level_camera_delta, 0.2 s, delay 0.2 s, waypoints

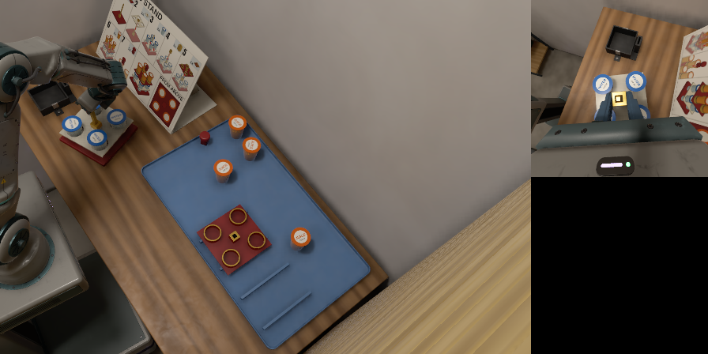R -368 1160 818, -44 86 25, 49 0 87, 23. Base. Camera 1330, 10 88 46, 99 -12 0

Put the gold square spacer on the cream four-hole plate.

R500560500500500500477 B500500500
